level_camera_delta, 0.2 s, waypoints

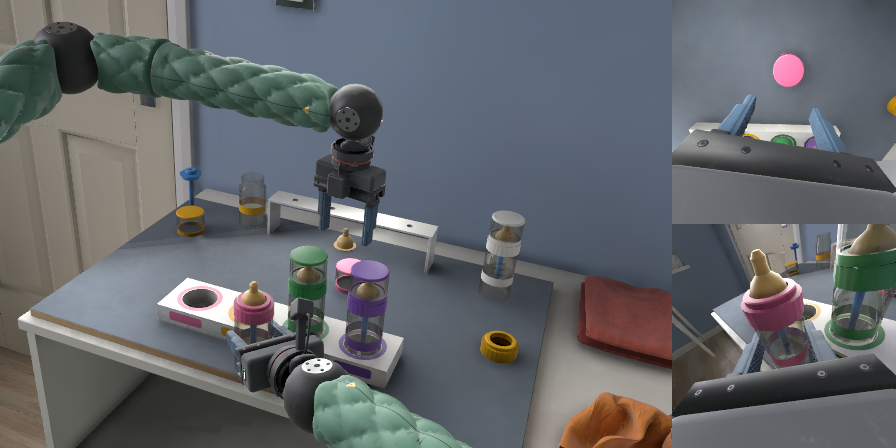R -83 601 808, -47 22 85, 88 0 48, 54. L 50 530 1019, -1 100 0, 84 0 -54, 75. Base. Camera 675, 3 45 89, 100 -6 0

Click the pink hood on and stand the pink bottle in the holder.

R500500500500500500490 L516536524500480499500 B500500500
